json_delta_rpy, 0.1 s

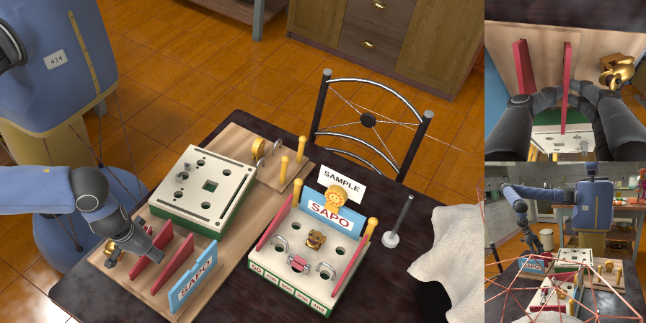R 703 -319 74, -1 34 -94, -100 2 2, 2, tips 0 -13 176, 15 12 177, -15 12 177. Base. Camera 1229 -756 1139, -34 58 -74, 84 54 3

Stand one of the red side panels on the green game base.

{"arm": {"position": {"x": 0.0, "y": 0.0, "z": 3.0}, "grip": 0.00}}
